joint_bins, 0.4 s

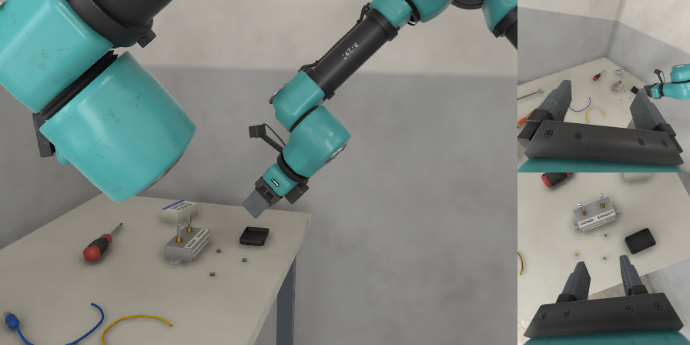R joints -20 40 104 85 -25 88, 640 -44 135, 66 6 -75, 17 -98 8, 49. L joints 28 5 113 88 50 55, 530 383 361, 85 -50 -15, -50 -86 8, 94. Camera 72 709 465, 58 -77 -28, -79 -61 1

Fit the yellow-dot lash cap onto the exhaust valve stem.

128 165 88 181 138 79 133 128 128 128 128 128 128 255
